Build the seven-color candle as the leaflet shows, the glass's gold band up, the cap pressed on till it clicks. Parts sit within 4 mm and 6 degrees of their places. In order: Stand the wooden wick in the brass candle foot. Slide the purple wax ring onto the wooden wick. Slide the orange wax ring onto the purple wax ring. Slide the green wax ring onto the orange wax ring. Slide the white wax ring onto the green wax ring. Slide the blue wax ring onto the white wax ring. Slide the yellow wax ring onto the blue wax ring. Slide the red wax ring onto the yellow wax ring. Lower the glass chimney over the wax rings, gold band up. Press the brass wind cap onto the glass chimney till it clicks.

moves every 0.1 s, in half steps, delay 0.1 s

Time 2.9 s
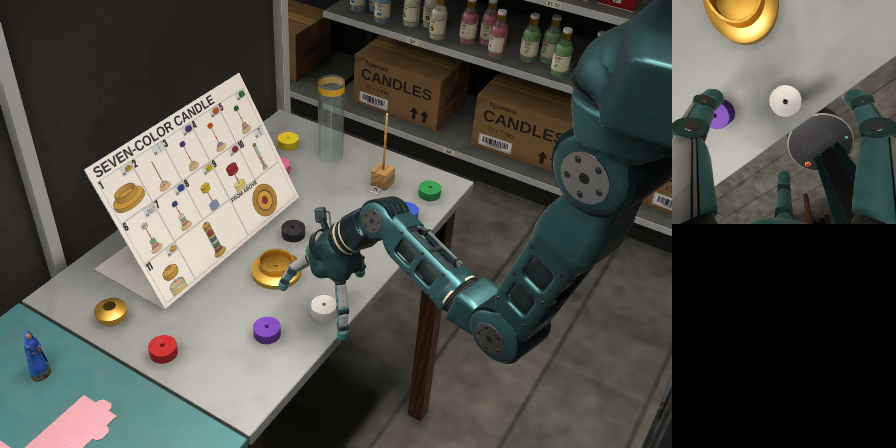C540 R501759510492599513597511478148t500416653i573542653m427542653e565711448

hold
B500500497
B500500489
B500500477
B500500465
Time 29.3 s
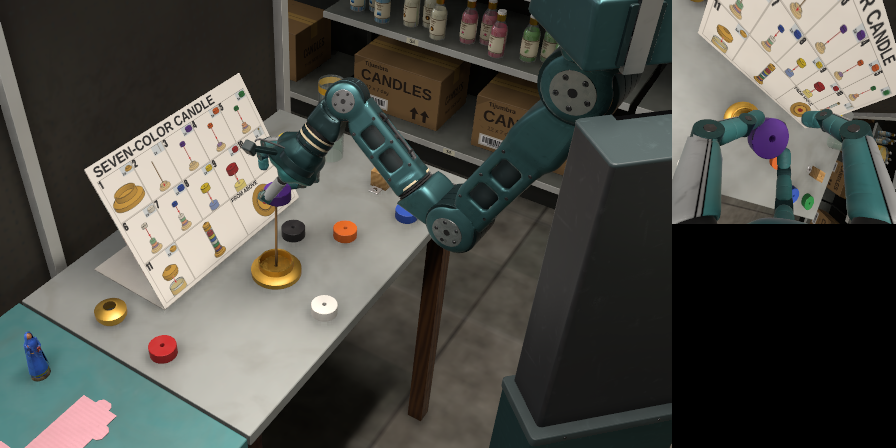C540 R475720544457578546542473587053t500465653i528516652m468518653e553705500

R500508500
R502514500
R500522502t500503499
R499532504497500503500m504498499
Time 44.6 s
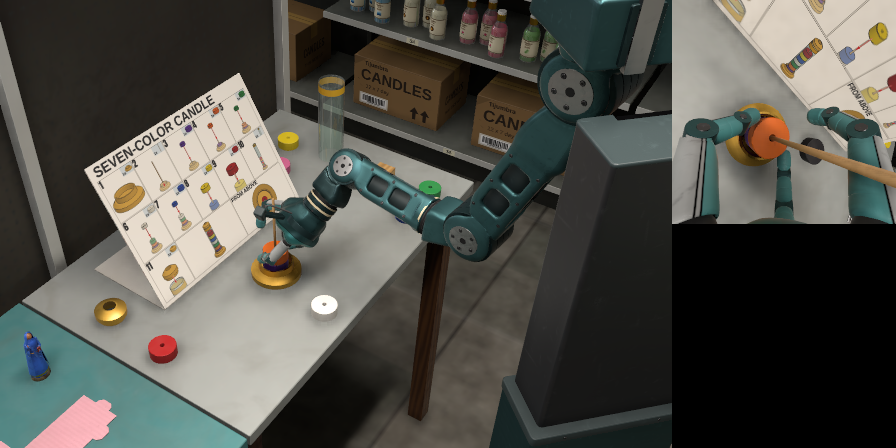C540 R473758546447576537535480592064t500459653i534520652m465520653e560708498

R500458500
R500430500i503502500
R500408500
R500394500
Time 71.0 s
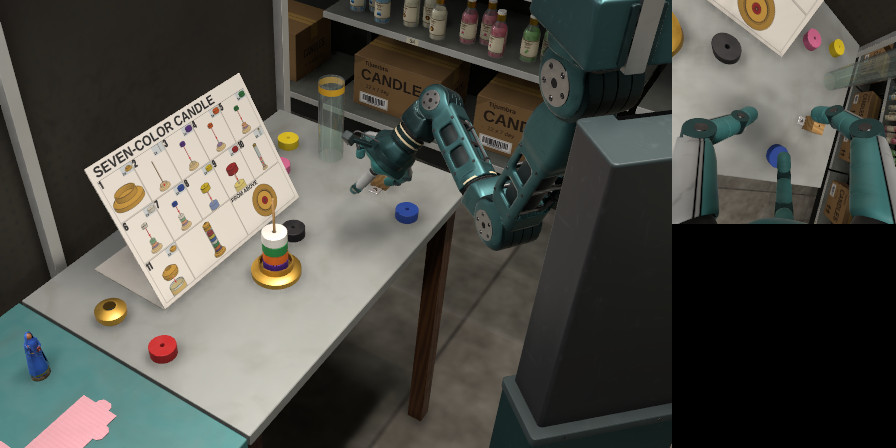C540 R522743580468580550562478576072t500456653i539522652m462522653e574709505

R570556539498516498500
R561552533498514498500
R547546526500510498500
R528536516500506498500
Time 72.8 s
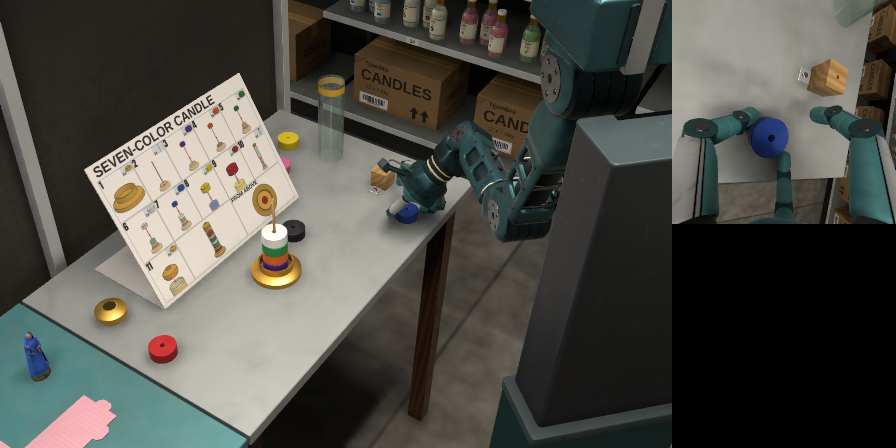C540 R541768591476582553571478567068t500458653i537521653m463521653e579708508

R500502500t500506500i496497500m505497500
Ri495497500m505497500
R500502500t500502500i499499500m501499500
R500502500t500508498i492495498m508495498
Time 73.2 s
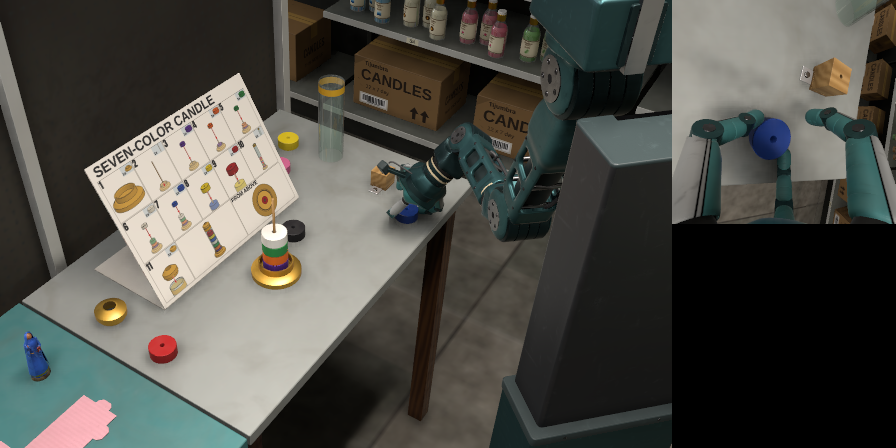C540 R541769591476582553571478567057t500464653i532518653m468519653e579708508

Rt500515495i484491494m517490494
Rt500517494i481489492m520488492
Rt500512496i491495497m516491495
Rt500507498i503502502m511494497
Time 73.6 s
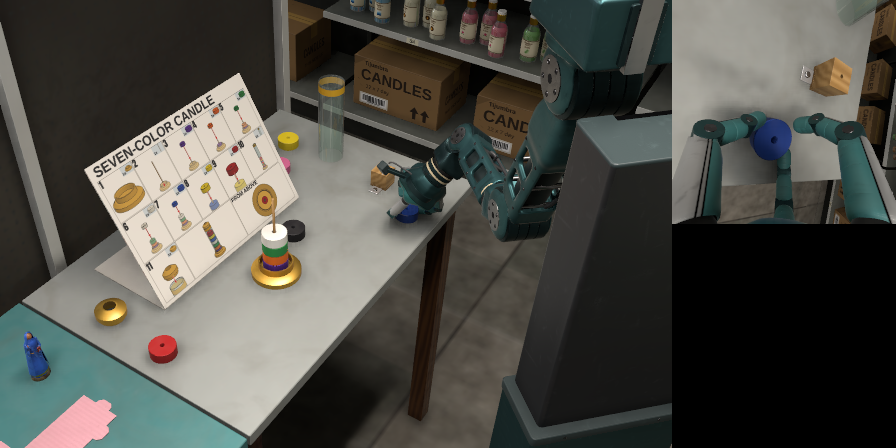C540 R541769591476582553571478567042t500467652i516509647m469518652e579708508

Rt500505499i509505504m508496498
Rt500503499i510506503m505497498
R500492500t500502499i508505502m504498499
R500482500i506504502m503499499
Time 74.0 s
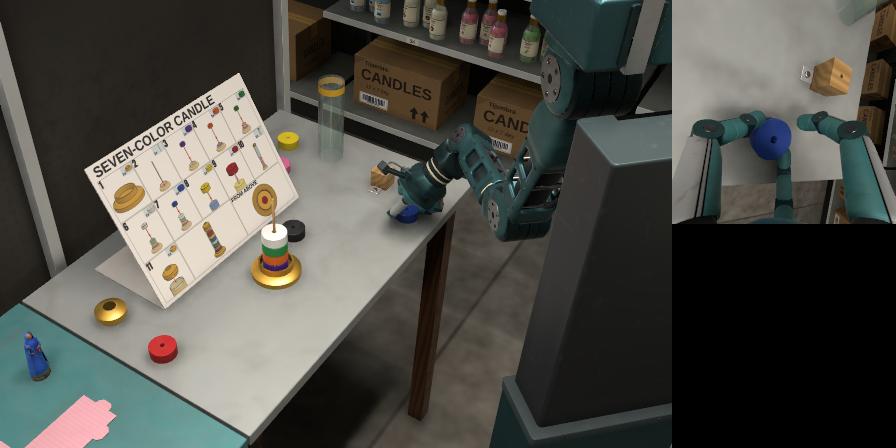C540 R541769591476582553571478567049t500466652i524514650m468518652e579708508

R500466500t500504499i502501501m504498499
R500452500t500507498i496498499m509495498
R500442500t500511497i490494497m514492496
R500440500t500512497i490494496m516491495
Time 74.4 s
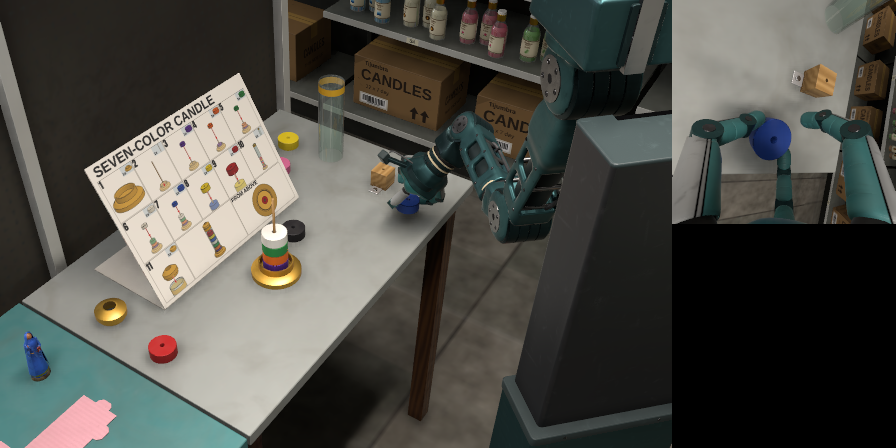C540 R541763591476582553571478567051t500466652i527516651m468518652e579708507

R500450502t500512497i493496498
R500464502t500509498i500500501m511494497
R500480500t500507498i505503502m508495498
Rt500505499i507504503m506497499
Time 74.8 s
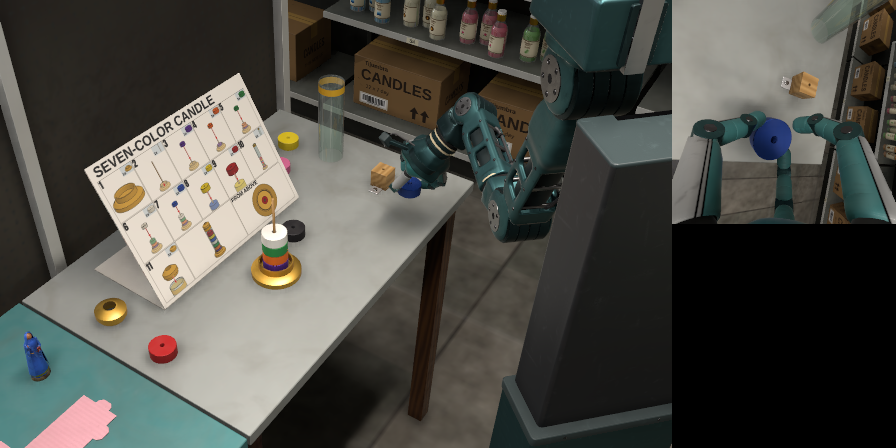C540 R541752591476582553571478567044t500467652i519511649m469518652e579708508

Rt500504499i507504502m505497499
Rt500503500i506503502m504498499
R498498498t500502500i505503501m504498499
R486492491500498500500m503499499
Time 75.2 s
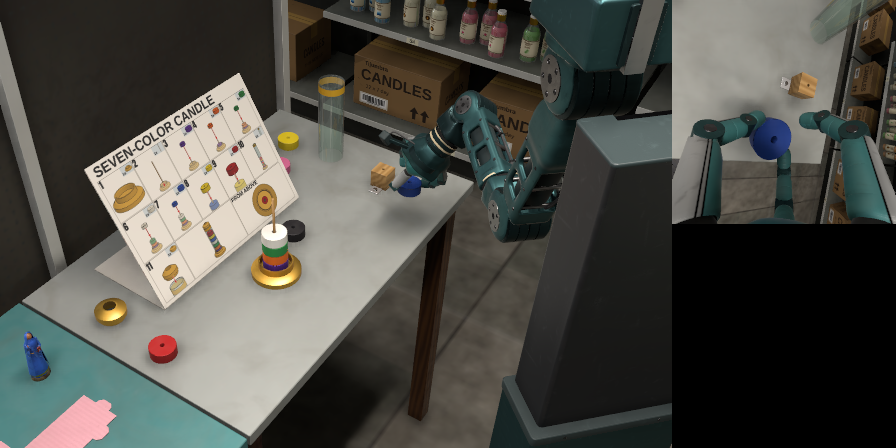C540 R541751591476582553571478567051t500466653i526515652m468518653e579708508

R470484478502496500500m503499499
R451472464502492500500i502501500m503499499
R436462451500490500500t500502499
R427458443500488502500
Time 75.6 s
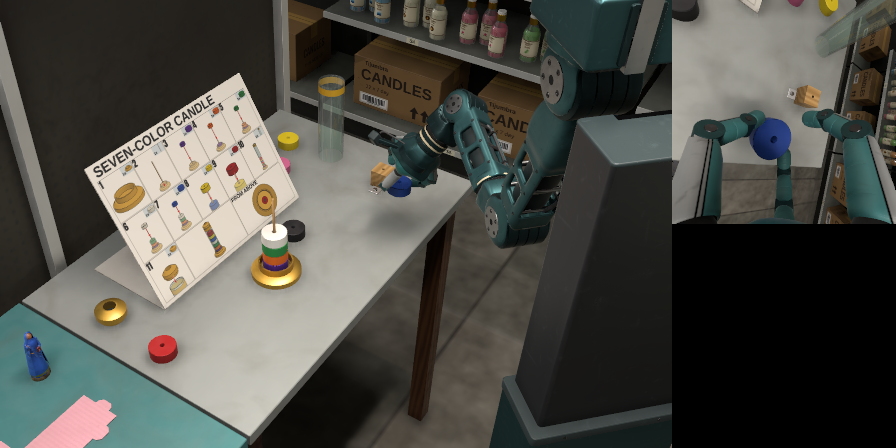C540 R534747586474581552568477569054t500466653i529517652m468519653e577709505

R424456437500488502500t500504499i498499500m505498499
R424454437502488502500t500507498i494497499m509496498
R424454435500486502500t500510497i490494497m513493496
R426454435500486500500t500509498i493496498m512494497
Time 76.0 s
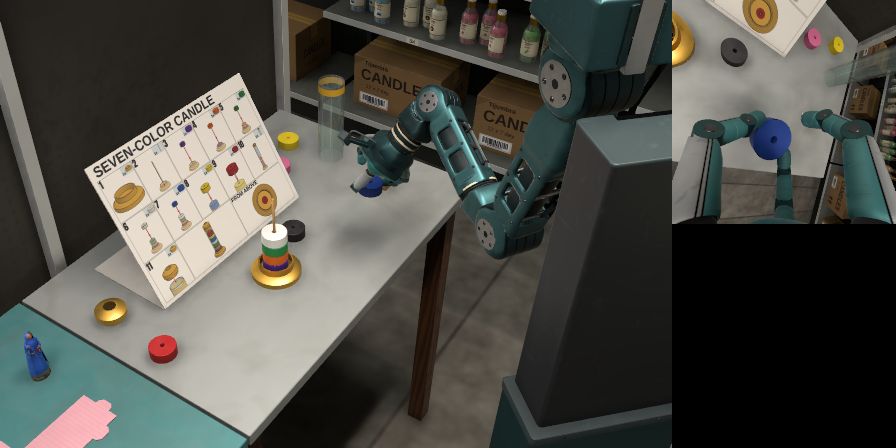C540 R518737572470581551563477574051t500467653i527515652m468518652e573710501

R426452435500488500500t500506499i499499500m509496498
R426454435498488500500t500504499i504502501m507497498
R426456435498488500500t500503499i505503502m505498499
R428456434498488500500t500503499i505503501m504498499
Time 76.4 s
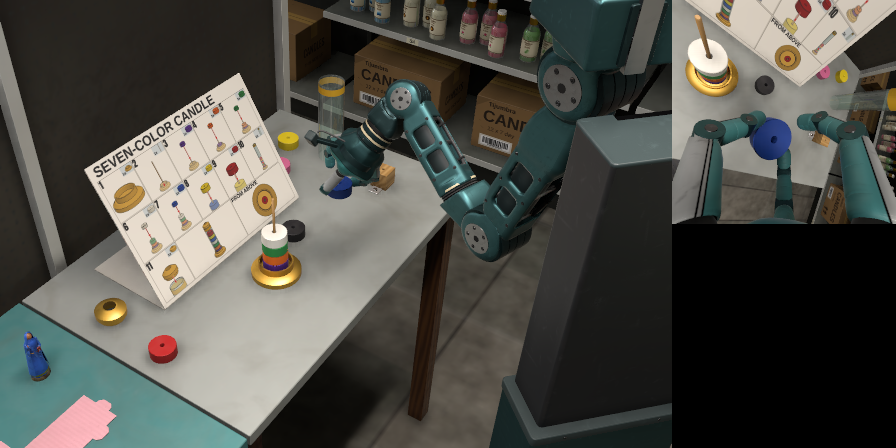C540 R502728558465581547556477580049t500466653i524514651m468518652e568709500

R429460438498488500500t500503499i504502501m504499499
R433470450498490500500m503499499
R442482460500492500500t500502499i502501500m503499499
R455490473500494500500t500503499m504499499
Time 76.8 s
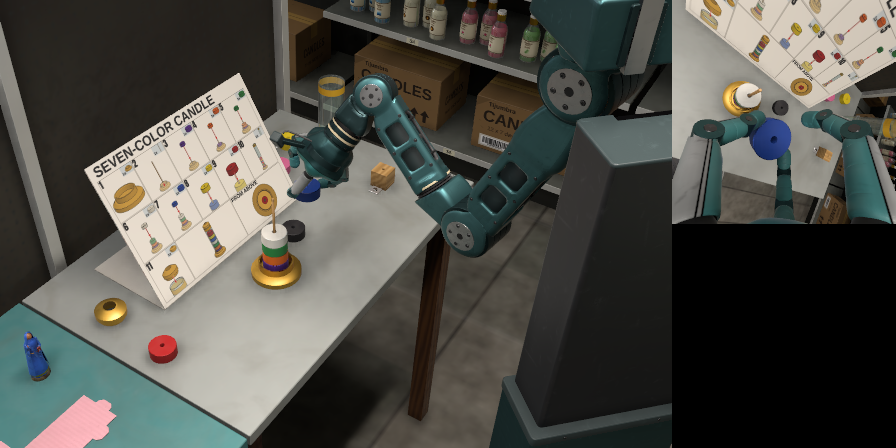C540 R487720546462581544550477584053t500466653i528516652m468519652e560707500

R468494485500496500500t500504499i498499499m507497498
R484498493t500508498i494496498m511495497
Rt500510497i491495497m514493496
Rm513494496
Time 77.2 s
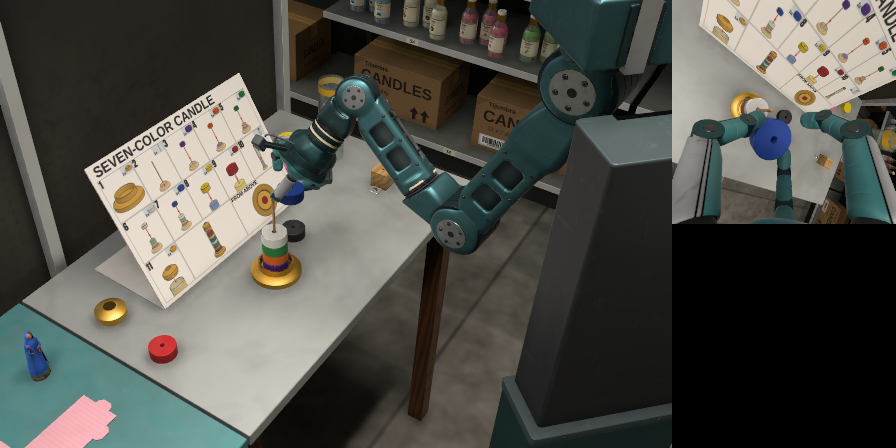C540 R481720543462581544548477585050t500467652i525515651m468518652e555706500

Rt500508498i498499500m511495498
Rt500506499i503502502m508497499
Rt500504499i505503502m506498499
Rt500503500i505503502m506498499
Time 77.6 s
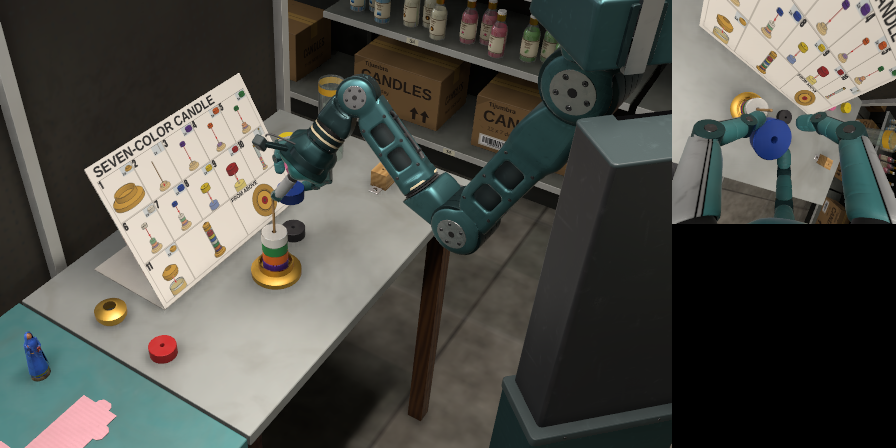C540 R481720543461581544548477585048t500467653i523513650m468518653e555706500

Rt500502499i505503501m505499499
R496500501m504499499
R480500504500500498500t500502499i503502500m503499499
R465502510499500496500m503499499
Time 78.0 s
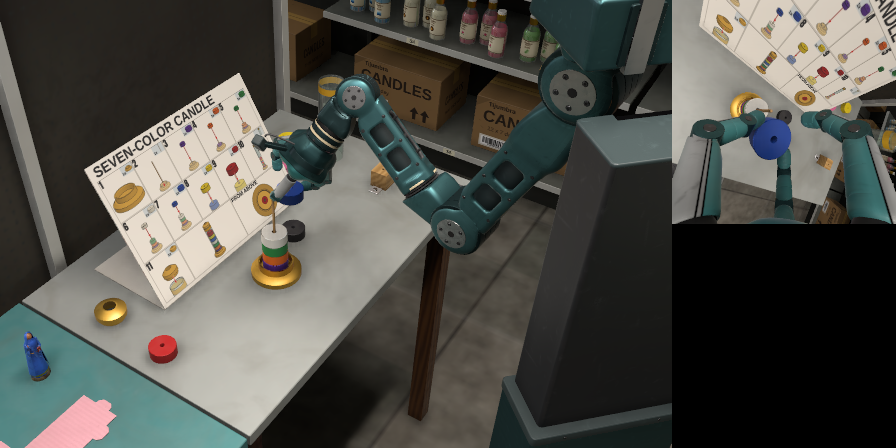C540 R480720543462581544547477585052t500466653i528516652m468519653e555706500

R460506513499500496500t500505499i498499499m507497498
R463510510499498496500t500509498i493496498m511494497
R477510505t500511497i490494497m514493496
R492508502t500509497i493496498m513494496
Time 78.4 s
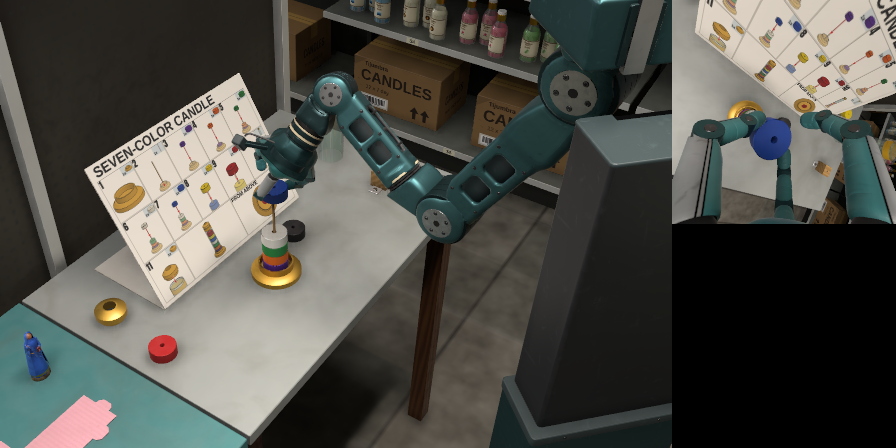C540 R473721546464583543547476585051t500467652i527515651m468518652e549702503

R500508500t500507498i499500500m510495497
R502512500t500505499i504502502m508497498
R502518500t500503499i506503502m506498498
R500526502i506503502m505498499
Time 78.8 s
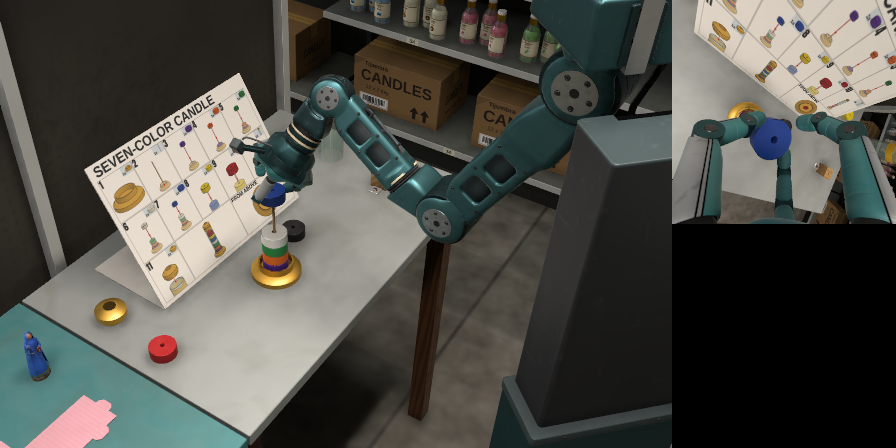C540 R472724546464583543546476585048t500467653i523513650m468518652e549702503

R500540502t500503499i505503501m504499499
R500554502t500502500m504499500
R502562500t500503499m505499499
R502562500t500505499i498499499m508497498
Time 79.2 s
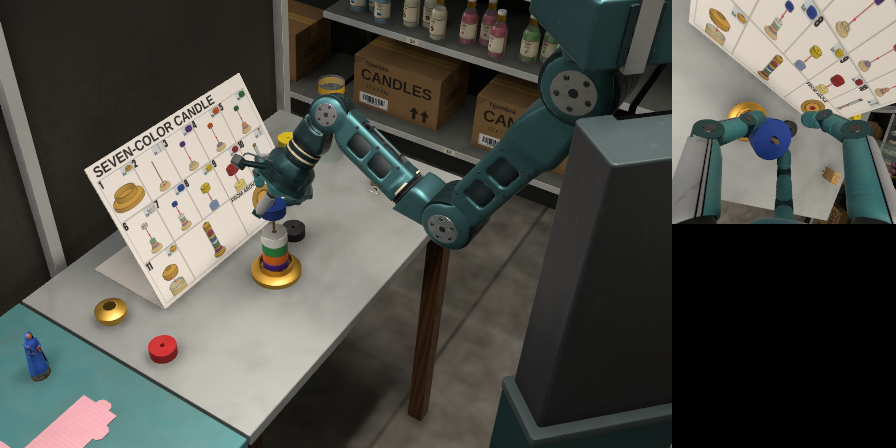C540 R472733546464583543546476585053t500466653i528516652m468519653e551704501

R500548500t500506498i497498499m508497498
R500534500t500504499i498499500m506498499
R500518500t500501500i501500501m502499500
Rt500499500i503502501m499500500
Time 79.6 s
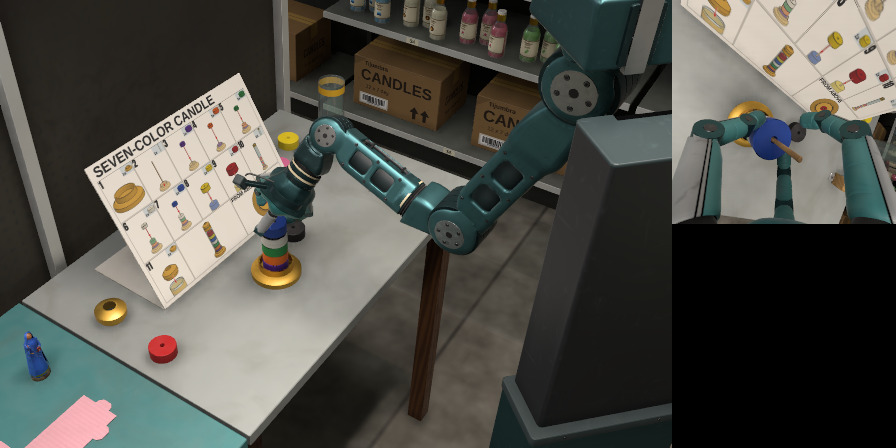C540 R472743546464583543546476585051t500466652i526515651m468518653e554705499

Rt500498500i503502500m499501500
Rt500498500i503502500m498501500
Rt500497500i503502500m498501500
Rt500496500i504502500m496502500
Rt500496500i504502500m498501500
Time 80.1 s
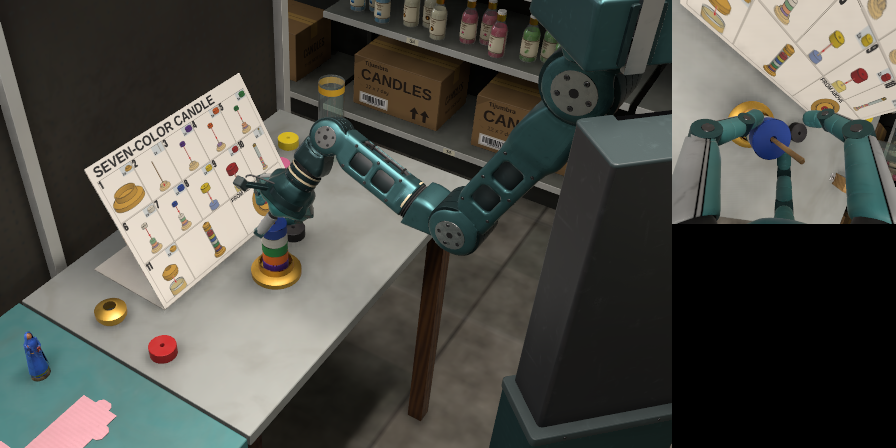C540 R472743546464583543546476585056t500464653i530517652m466519653e554705499

Rm500500499
Ri502501501m501499500
hold
hold
R500482500t500496500i504502500m497502500
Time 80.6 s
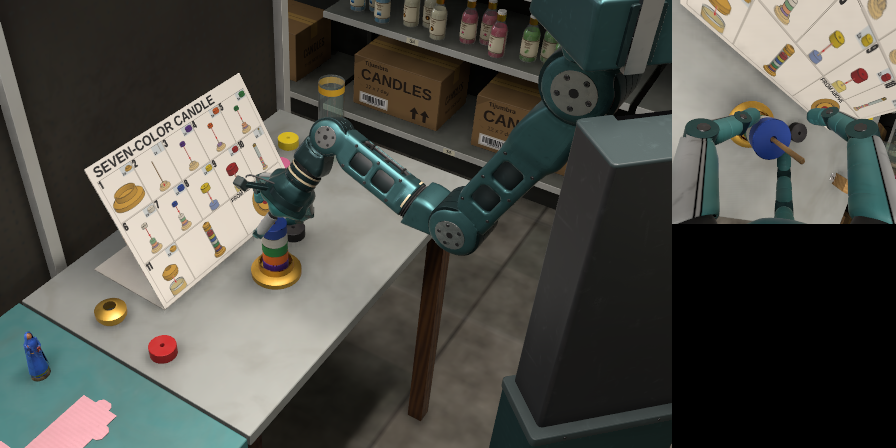C540 R472743546464583543546476585064t500459653i534520652m465520653e554705499

R500462500
R498438502
R500424500i502501500
R500418500
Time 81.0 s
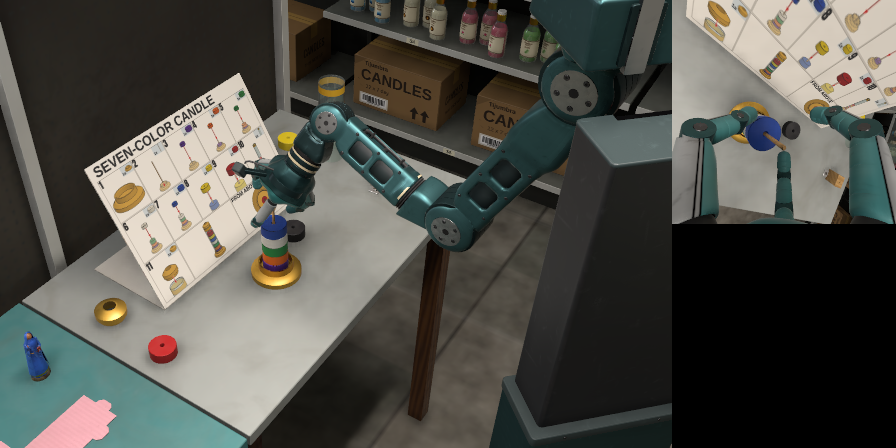C540 R472733546463583543546476585071t500456653i538522652m462522653e553705500

R500424500
R504440499500502500500
R512458497501504504500
R529472491502510510500
